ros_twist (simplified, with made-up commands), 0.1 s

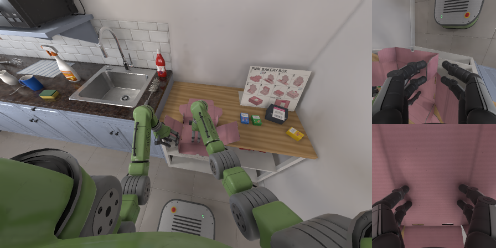R 573 24 817, 0 1 -100, -100 -6 0, 99, tips 19 -58 147, 18 58 146, -18 59 147, -18 -57 146. L 442 150 895, -1 -46 -89, -8 88 -46, 30, tips 19 23 147, 18 -23 147, -18 -23 146, -18 23 147. Base. Camera 103 14 1540, 60 10 -80, 17 -99 0

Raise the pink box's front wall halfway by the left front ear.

right_twist: {linear: {x: 0.000, y: 0.000, z: 0.000}, angular: {x: 0.00, y: 0.00, z: 0.00}}
right_gripper: {position: 0.105}
right_thumb: {thumb_x: 0.000, thumb_y: 0.000, thumb_z: 0.000}
right_index: {index_x: 0.000, index_y: 0.000, index_z: 0.000}
right_middle: {middle_x: 0.000, middle_y: 0.000, middle_z: 0.000}
right_ring: {ring_x: 0.000, ring_y: 0.000, ring_z: 0.000}
left_twist: {linear: {x: 0.057, y: -0.088, z: -0.005}, angular: {x: 0.57, y: -0.14, z: -0.05}}
left_gripper: {position: 0.030}
left_thumb: {thumb_x: 0.000, thumb_y: 0.000, thumb_z: 0.000}
left_index: {index_x: 0.000, index_y: 0.000, index_z: 0.000}
left_middle: {middle_x: 0.000, middle_y: 0.000, middle_z: 0.000}
left_ring: {ring_x: 0.000, ring_y: 0.000, ring_z: 0.000}
cmd_vel: {linear: {x: 0.000, y: 0.000}, angular: {z: 0.00}}
